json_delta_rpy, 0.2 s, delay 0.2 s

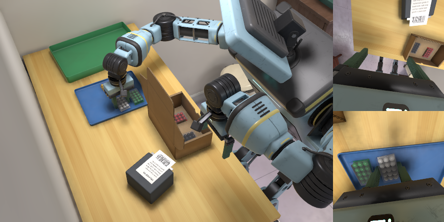R 551 -377 17, 0 1 -100, 99 11 0, 45. L 422 91 238, 0 0 -100, 0 -100 0, 110. Base. Camera 832 587 1086, -30 -59 -75, -89 46 -1

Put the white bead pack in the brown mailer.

{"right": {"position": {"x": -1.1, "y": -0.4, "z": 18.9}, "grip": 0.34}}
